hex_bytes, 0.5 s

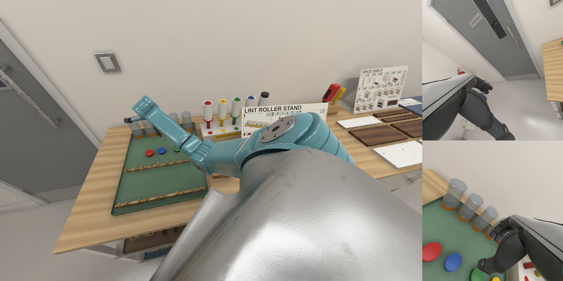R -252 473 535, 1 100 0, -7 0 100, 54, tips 15 12 124, 21 81 126, 4 81 125. L -536 88 -141, 0 100 0, 85 0 -53, 96, tips 15 12 123, 21 -106 124, 4 -106 125. Base. Head -58 46. Camera 617, 0 72 70, 100 0 0

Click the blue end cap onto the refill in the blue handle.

92B6ECBA78047FF7EF6F3800800800800800800800800800800800800800800800000800800800800800800800800800800800800800800
